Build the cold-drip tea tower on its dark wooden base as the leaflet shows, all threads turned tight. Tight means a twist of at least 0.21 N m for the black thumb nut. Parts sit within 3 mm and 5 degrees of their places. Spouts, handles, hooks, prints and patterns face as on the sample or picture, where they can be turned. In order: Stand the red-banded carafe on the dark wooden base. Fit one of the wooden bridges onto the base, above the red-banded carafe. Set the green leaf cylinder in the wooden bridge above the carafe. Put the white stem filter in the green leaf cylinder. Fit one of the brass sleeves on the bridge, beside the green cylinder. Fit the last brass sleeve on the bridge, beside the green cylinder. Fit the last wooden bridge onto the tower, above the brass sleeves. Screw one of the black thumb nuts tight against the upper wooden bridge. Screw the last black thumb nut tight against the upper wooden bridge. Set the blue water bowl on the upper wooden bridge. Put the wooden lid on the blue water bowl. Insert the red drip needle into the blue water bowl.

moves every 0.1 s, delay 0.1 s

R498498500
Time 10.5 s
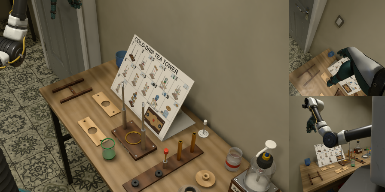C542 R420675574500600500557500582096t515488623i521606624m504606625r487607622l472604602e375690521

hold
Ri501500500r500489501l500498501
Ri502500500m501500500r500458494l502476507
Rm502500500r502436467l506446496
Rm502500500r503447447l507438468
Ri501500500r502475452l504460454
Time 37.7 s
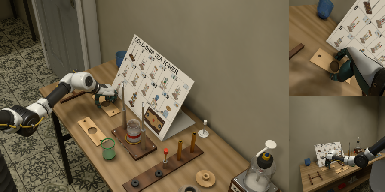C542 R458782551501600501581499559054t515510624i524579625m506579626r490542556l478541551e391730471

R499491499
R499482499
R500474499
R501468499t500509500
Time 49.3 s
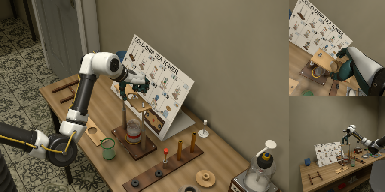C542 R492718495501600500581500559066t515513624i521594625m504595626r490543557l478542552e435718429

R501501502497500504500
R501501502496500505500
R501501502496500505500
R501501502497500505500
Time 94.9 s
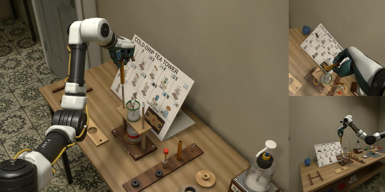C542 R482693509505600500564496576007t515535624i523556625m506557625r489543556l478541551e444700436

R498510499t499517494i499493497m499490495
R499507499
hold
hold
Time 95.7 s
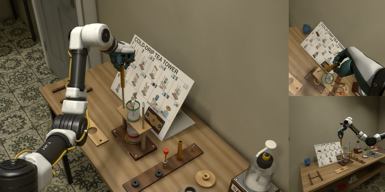C542 R482700509505600500564496576006t514535624i524555624m506558625r489543556l478541551e444706433

R499539499
R499542499
R499540499
R499532498
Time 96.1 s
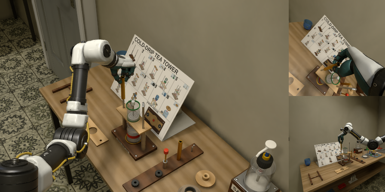C542 R482717509505600500564496577006t514535624i524555624m506557625r489543556l478541551e444716427

R499522499
R499511499
R499504499t501517494i498494498
R499499499
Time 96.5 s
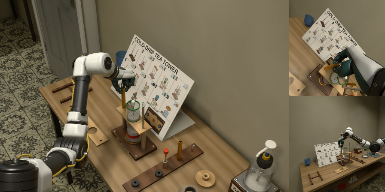C542 R482726509505600500564496576006t514535624i524555624m506557625r489543556l478541551e444720425

R499499499
hold
hold
Rt500509498i499497499m500494498
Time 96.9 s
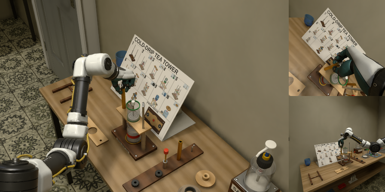C542 R482726509505600500564496576006t515535624i523555625m506557625r489543556l478541551e444720425

R499497499t499500500i501500500m500499500
R499495499t500498500i500502500m500502500
R499492499t500496500i500504500m500504500
R499483499t500490499i501511500m500511499r500499502l500499501
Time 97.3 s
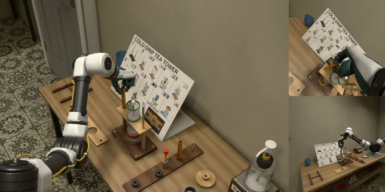C542 R482725509505600500564497576012t514532624i524558625m506560625r489543556l478541551e444719425

R499473498t501483499i500518500m500516499r501497503l501498505
R501466497t501489500i500514500m500512500r500499505l500499504
R506465496r500499503l501498504
R517473490500500501500r500501505l500499505
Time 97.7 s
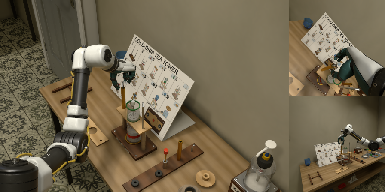C542 R483713508505600500564496576040t515519624i524574625m506574625r490541560l478540555e445714429

R529485484r500499505
R541499479500500501500r500499505l500501503
R548508476501499502500l501500501
R549515474
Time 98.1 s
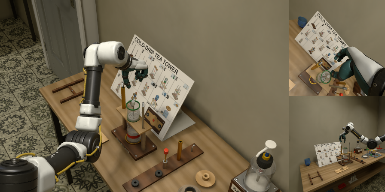C542 R498712501503600500564498577040t515519624i524574625m506574625r490540566l478539559e460714423

R547517473501500501500
R544520471
R542521467501500501500
R539523464
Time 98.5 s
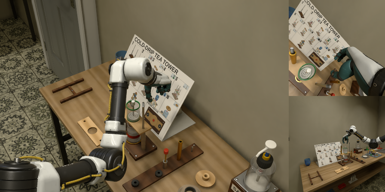C542 R520722488502600502564498577040t515519624i524574625m506574625r490540566l479539559e479717407

R537524462500500501500
R533526462
R531529464
R525533470499500501500
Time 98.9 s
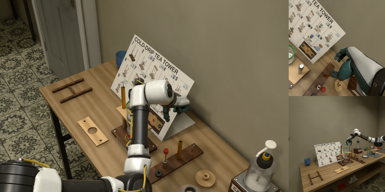C542 R532732475501600501564498577040t515519624i524574625m506574625r490540566l479539559e496714382

R518537478
R510535487
R503527495
R499514499
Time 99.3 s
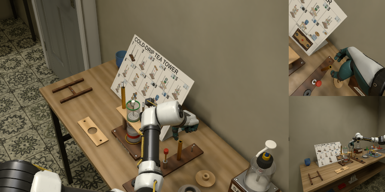C542 R538746468500600500564500577040t515519624i524574625m506574625r490540566l479539559e499713373

hold
hold
hold
hold
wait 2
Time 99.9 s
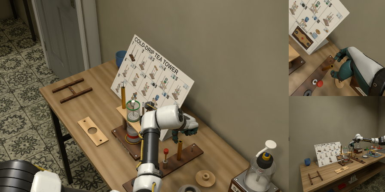C542 R537748468500600500564500577040t515519624i524574625m506574625r490540566l479539559e498714373

R499505500t500505500i500496500m501495500
R500512500500501500500
R500518500m500495500
R500519500t499500500i500501500m500499500
R499517500t500505499i500498500m500497499r500500499
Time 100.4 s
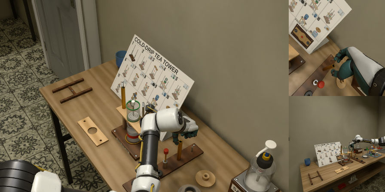C542 R538754469500600500565500576031t515524624i524570625m506569625r490540566l479539559e496717374

R499512499t500502500m500499500r500501500
R498506499t501506499m500497499r500500499
Rt500499501m500501501r500500501
Rt500504499i500499500m500498499r500500499
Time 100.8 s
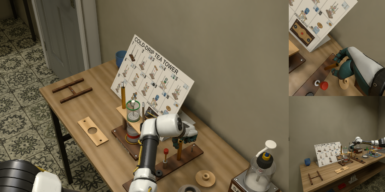C542 R538759469500600500565500576026t515527624i524568625m506567625r490540565l479539559e494719374

Rt500498501i500500501m500501501r500500501
Rt500503500i500497500m500495500
R500499500i500496501m500496501
R500500500t500504500i500495500m500495500
Rt500504500i500495500m500495500
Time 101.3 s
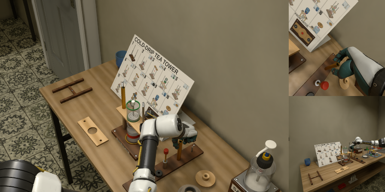C542 R538759469500600500565500576021t515529624i524565626m506563625r490540566l479539559e494720374

Ri500494500m500494500
Rt500503500i500494500m500495500
Rt500503500i500494500m500495500
Rt500499500i500494499m500499499
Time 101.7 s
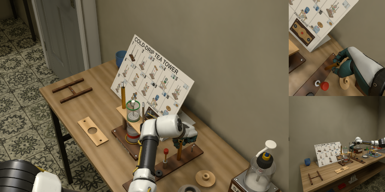C542 R538759469500600500565500576011t515532624i524559626m506558626r490540566l479539559e494720374

Ri500494500
Rt500505499i499498499m500497499r500500499
Rt501515496i498496498m499493498r500500497l500501498
R499497499t501514496i499497498m499494498l501500497
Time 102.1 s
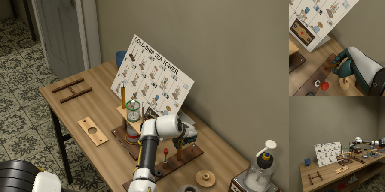C542 R538759469500600500565500576010t515531624i524555626m507557625r490540566l479539559e494720374

R499494499t501514496i499495498m499494497r500500497
R498485499t501514496i499493498m500493497r500500497l501501497
R498476500i498493497m500492496r500500497l500500497
R499468500t501514495r500500497
